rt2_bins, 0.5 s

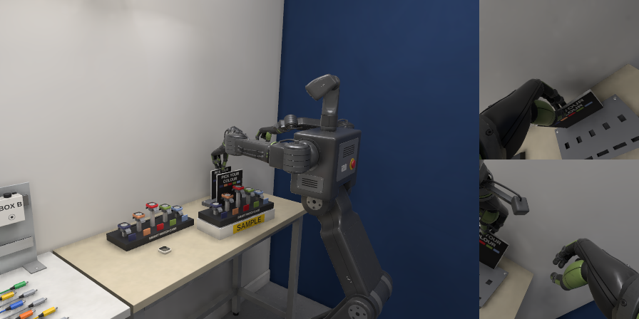R 538 -312 287, 38 0 -93, 93 0 38, 16, tips 15 31 125, 24 62 125, 6 62 125, -10 40 66, -22 39 59. L 639 -95 174, -3 0 -100, -100 3 3, 0, tips 15 -40 125, 24 -55 126, 6 -55 125, -9 -40 61, -21 -39 55. Base. Camera -523 1310 657, 58 -78 -23, -80 -60 3

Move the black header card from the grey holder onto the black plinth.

0 128 128 128 128 128 128 212 128 128 128 128 128 128 128 128 128 128 128 128 128 128 128 128 128 141 128 128 128 255 128 128 128 128 128 128 128 128 128 127 127 127 128 127 126 128 128 128
